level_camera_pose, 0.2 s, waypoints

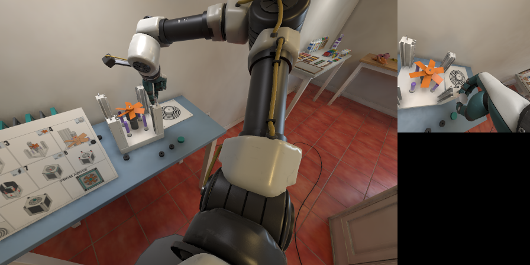R -150 344 525, 0 100 0, -7 0 100, 20, tips 15 28 124, 23 63 125, 6 63 125, -10 43 56, -22 42 51. Base. Head -64 42. Camera 610, 6 70 71, 100 -9 0
R462586381500600500493500600020t500500500i500500500m500500500r500500500l500500500 B500500500 E500500

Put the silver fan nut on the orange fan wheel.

R462586381500600500493500600005t501512497i499493498m500493497 B491470532 E501500
